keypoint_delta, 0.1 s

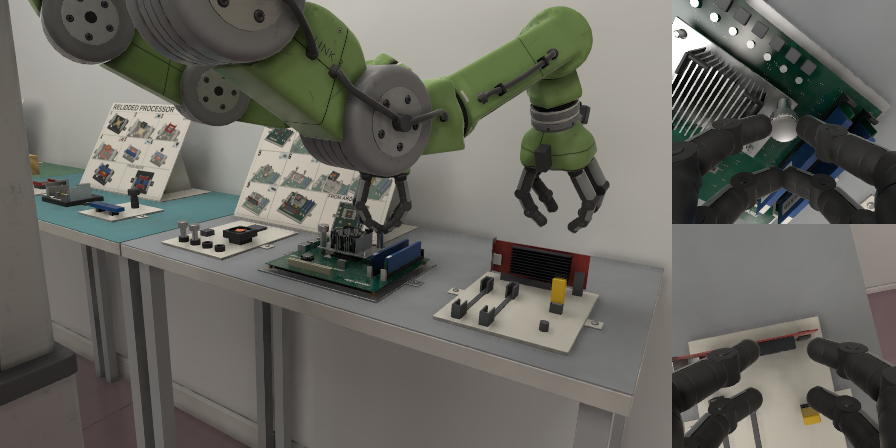R 337 172 741, 30 90 30, 71 0 -71, 30, tips 18 -23 147, 18 23 147, -18 23 147, -18 -23 147. L 85 235 896, 0 100 -7, 100 0 0, 14, tips 18 15 146, 18 -15 146, -18 -6 143, -18 6 143. Base. Camera 1192, 0 25 97, 100 -1 0

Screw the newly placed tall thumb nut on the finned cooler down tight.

R500500500497500504503500497t500499500i500501500m500500500r500500500 L496500501474500493508500513t500490496i500515495m500505498r500495498 B500500500
